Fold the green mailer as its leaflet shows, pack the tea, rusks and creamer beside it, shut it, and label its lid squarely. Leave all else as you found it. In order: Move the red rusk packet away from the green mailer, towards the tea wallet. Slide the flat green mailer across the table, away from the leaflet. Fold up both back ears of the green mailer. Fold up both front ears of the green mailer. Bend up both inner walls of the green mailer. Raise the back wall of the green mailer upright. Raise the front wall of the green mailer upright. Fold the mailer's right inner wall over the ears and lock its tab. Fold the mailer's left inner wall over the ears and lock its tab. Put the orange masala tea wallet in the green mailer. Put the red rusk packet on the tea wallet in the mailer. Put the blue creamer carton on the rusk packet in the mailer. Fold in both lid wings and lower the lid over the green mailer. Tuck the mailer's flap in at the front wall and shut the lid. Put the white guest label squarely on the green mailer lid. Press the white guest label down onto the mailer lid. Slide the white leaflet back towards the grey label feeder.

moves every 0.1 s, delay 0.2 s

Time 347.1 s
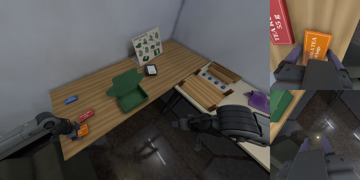C558 R561638278488597521599512499044e637569239 L394687275500600500544500410088e356579225 E500557

hold
L500500500500500500497
hold
L500500500500500500497
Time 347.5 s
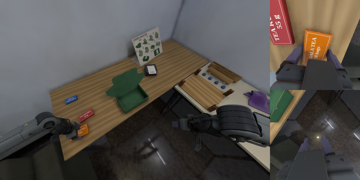C558 R561638278488597521599512499044e637569239 L394687275500600500544500410082e356579225 E500557

hold
L500500500500500500497
hold
L500500500500500500497
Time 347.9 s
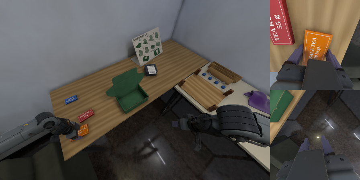C558 R561638278488597521599512499044e637569239 L394687275500600500544500410076e356579225 E500557

hold
hold
L500500500500500500497
hold
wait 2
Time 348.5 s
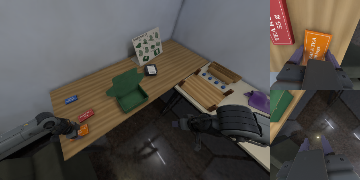C558 R561638278488597521599512499044e637569239 L394687275500600500544500410073e356579225 E500557

hold
L501499500
hold
L500500501
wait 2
L502483501
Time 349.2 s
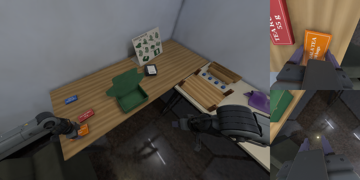C558 R561638278488597521599512499044e637569239 L394687275500600500544500410073e356579225 E500557

L506466503
L511463508
L517467513500499500500
L526472517e506497522
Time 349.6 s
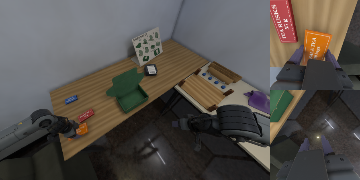C558 R561638278488597521599512499044e637569239 L397675277500600500544500410073e355577224 E500557

L531477521500499500500e510498531
L537481525500498500500e516497541
L541484527e521490547
L542487528500498500500e526485549
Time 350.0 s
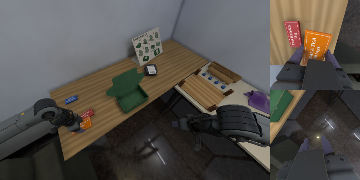C558 R561638278488597521599512499044e637569239 L410664286500600500546500411073e360575237 E500557

L542490528e529481547
Re501500500 L543492528500498499500e534478545
L543494529500498499500e538474542
L543497529500498500500e541480539
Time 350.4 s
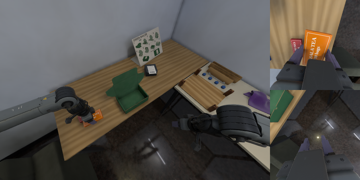C558 R561638278488597521599512499044e637569239 L429660298500600500549500413073e373568258 E500557

L543499529500498500500e541492534
L544499529500498500500
L543499529500498500500
L543501529500498500500
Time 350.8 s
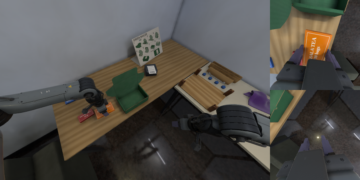C558 R561638279488597521599512499044e637569239 L449659311500600500552500414073e392562274 E500557

L543501530e547496521
L543502530500499499500e551494518
L543502531501498500500e553500515
L543503530e555504511
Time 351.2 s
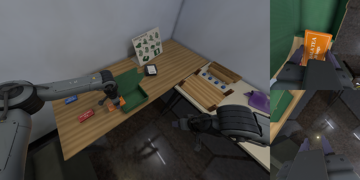C558 R561638278488597521599512499044e637569239 L468659324500600499554499416073e414562284 E500557

L542504529
L541504530
L539503528
L525502517
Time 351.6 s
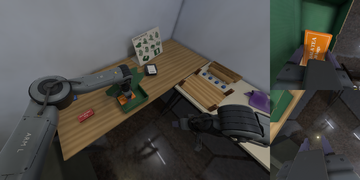C558 R561637278488597521599512499044e637569239 L487660338500600500555500416073e440564287 E500557

L507501506
hold
hold
hold
